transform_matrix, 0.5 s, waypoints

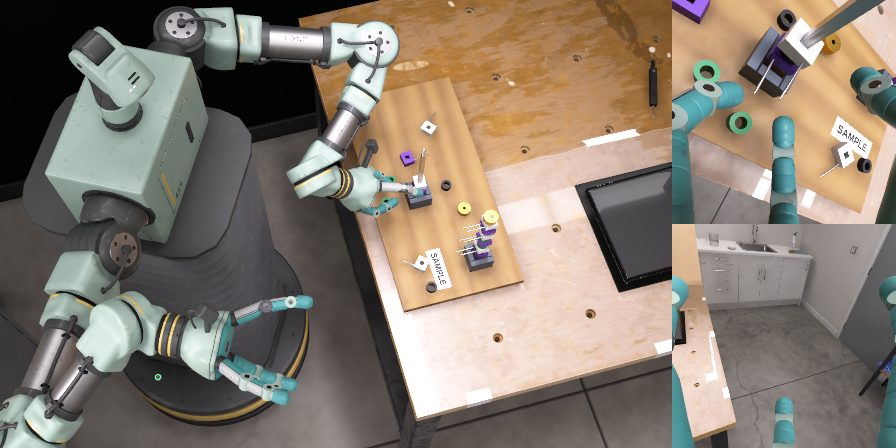R 419 -373 563, 100 3 -7, 0 -94 -35, 142, tips 0 -82 147, 71 41 147, -71 41 147. L 476 135 86, 64 30 -70, 74 0 68, 58, tips 0 62 147, 36 -22 147, -6 -4 146. Camera 583 -677 1749, -12 40 -91, 97 23 -2
right matrix: 0.077 0.003 0.997 0.419 -0.344 -0.938 0.030 -0.373 0.936 -0.346 -0.072 0.563; gripper: 0.142; thumb: 0.000 -0.082 0.147; index: 0.071 0.041 0.147; middle: -0.071 0.041 0.147
left matrix: -0.207 0.737 0.643 0.476 0.953 0.003 0.303 0.135 0.221 0.676 -0.703 0.086; gripper: 0.058; thumb: 0.000 0.062 0.147; index: 0.036 -0.022 0.147; middle: -0.006 -0.004 0.146

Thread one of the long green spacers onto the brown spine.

right matrix: 0.077 0.002 0.997 0.420 -0.344 -0.939 0.028 -0.373 0.936 -0.345 -0.072 0.562
left matrix: -0.271 0.666 0.695 0.467 0.930 -0.004 0.367 0.132 0.247 0.746 -0.619 0.037; gripper: 0.059; thumb: 0.000 0.062 0.146; index: 0.037 -0.022 0.147
